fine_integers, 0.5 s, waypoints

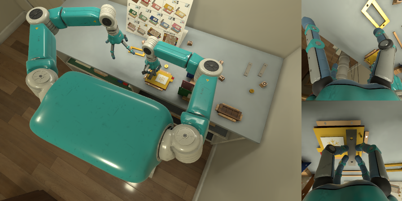R 407 1 68, -4 -1 -100, 77 64 -3, 26, tips 0 -19 122, 20 0 122, 0 21 123, -20 0 123. L 431 214 159, 0 0 -100, 100 -10 0, 124, tips 0 69 123, 93 0 111, 0 -69 123, -95 0 110. Base. Camera -13 -217 845, 29 19 -94, 39 -92 -6
40718,147,6831,-13280,-28131,361,2627,0,-1880,12205,2033,0,12221,0,2087,12262,-2026,0,12284,43060,21387,15903,23266,21082,-28,12413,0,6876,12306,9286,0,11150,0,-6877,12283,-9495,0,10972,0,0,0

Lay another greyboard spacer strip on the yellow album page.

40788,864,6747,-13278,-28136,360,1162,0,-1246,11946,996,0,11769,0,948,11808,-735,0,11699,43053,21386,15906,23265,21081,-26,12343,0,6822,12311,9654,0,10800,0,-6870,12290,-9715,0,10755,12,2,-6
